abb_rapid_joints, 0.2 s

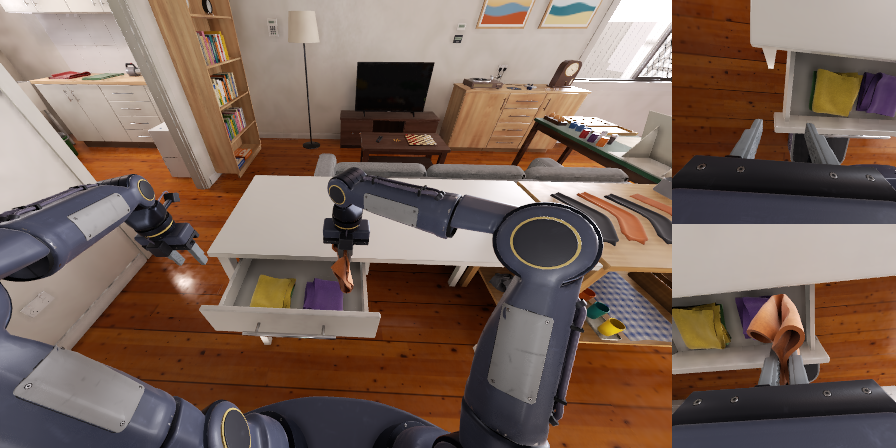R joints -14 39 32 81 -34 81 52, 459 2 950, 0 1 -100, 0 -100 -1, 10. L joints 30 8 9 90 -14 71 -18, 417 409 961, 10 -9 -99, 0 -100 9, 56. Torso joints 405. Base. Camera 56 6 1426, 75 4 -66, 5 -100 0
T_ROB_R: MoveAbsJ [-13.5,39.2,32.1,80.7,-34.5,81.4,51.9], vmax, fine, tool0;
T_ROB_R: g_MoveTo 9.9;
T_ROB_L: MoveAbsJ [30.1,8.4,9.2,89.6,-13.9,71.4,-18.5], vmax, fine, tool0;
T_ROB_L: g_MoveTo 55.6;
Set_torso [404.7];
Set_base [0.0,0.0,0.0];

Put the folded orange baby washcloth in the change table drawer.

T_ROB_R: MoveAbsJ [-14.0,39.2,31.6,81.5,-35.0,80.7,53.0], vmax, fine, tool0;
T_ROB_R: g_MoveTo 5.8;
